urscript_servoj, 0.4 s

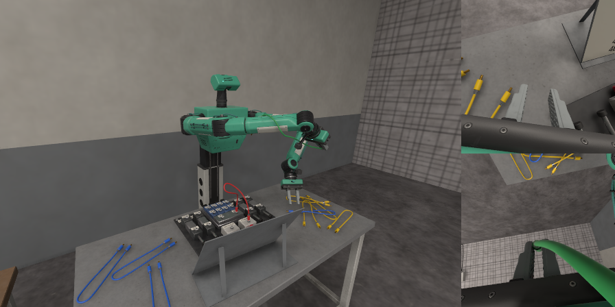R joints 97 2 -86 42 -49 66 -56, 769 136 447, 0 77 -64, -100 1 0, 12. L joints 94 26 -124 96 -135 32 -109, 689 63 135, 54 -33 -78, -52 -86 1, 32. Torso joints 788. Base. Camera 1347 -788 706, -79 53 -29, 56 83 1
servoj([1.6853, 0.0419, -1.5025, 0.7388, -0.8505, 1.1451, -0.9728]) # right
rq_move(226) # right
servoj([1.6366, 0.4594, -2.1694, 1.6671, -2.3509, 0.5633, -1.9095]) # left
rq_move(181) # left
set_torso([0.788])
set_base([0.000, 0.000, 0.0000])

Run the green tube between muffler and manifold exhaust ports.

servoj([1.6847, 0.0424, -1.5018, 0.7401, -0.8501, 1.1436, -0.9729]) # right
rq_move(255) # right
servoj([1.6353, 0.4603, -2.1685, 1.6677, -2.3537, 0.5644, -1.9080]) # left
set_base([0.000, 0.000, 0.0004])
